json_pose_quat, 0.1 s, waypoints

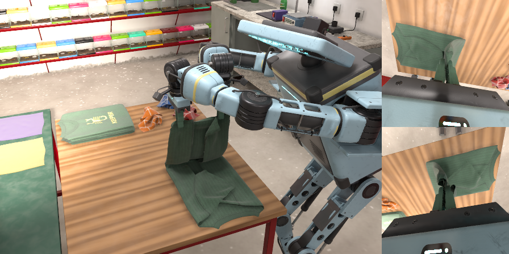R 396 -100 1045, 0 0 -100, -15 99 0, 4. L 559 -76 1046, 0 0 -100, 14 -99 0, 6. Base. Camera 760 1046 1693, -18 -84 -50, -98 22 -2
{"right": {"position": [0.396, -0.100, 1.045], "rotation": [0.002, -0.076, 0.997, 0.001], "gripper": 0.004}, "left": {"position": [0.559, -0.076, 1.046], "rotation": [0.001, -0.998, -0.070, 0.002], "gripper": 0.006}, "base": [0.000, 0.000, 0.000]}

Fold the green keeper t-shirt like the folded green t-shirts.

{"right": {"position": [0.395, -0.092, 1.038], "rotation": [0.002, -0.079, 0.997, 0.000], "gripper": 0.000}, "left": {"position": [0.558, -0.068, 1.038], "rotation": [0.000, -0.997, -0.075, 0.001], "gripper": 0.007}, "base": [0.000, 0.000, 0.001]}
